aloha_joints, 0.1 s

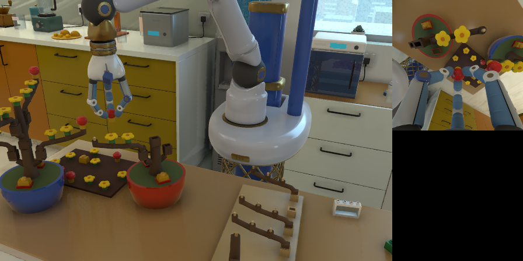R joints 21 28 -10 78 5 76 50, 503 -234 242, -2 2 -100, 15 -99 -2, 19, tips 0 -17 145, 15 9 145, -15 9 145. Torso joints 503. Base. Camera 1198 289 585, -84 -35 -42, -39 92 1
[0.365, 0.483, -0.179, 1.365, 0.087, 1.330, 0.875, 0.13, 0.000, -0.017, 0.145, 0.015, 0.009, 0.145, -0.015, 0.009, 0.145, 0.503, 0.000, 0.000, 0.000]

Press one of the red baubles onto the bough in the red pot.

[0.349, 0.618, -0.166, 1.100, 0.107, 1.469, 0.923, 0.03, 0.000, 0.001, 0.135, -0.009, -0.005, 0.129, 0.008, -0.005, 0.130, 0.503, 0.000, 0.000, 0.000]
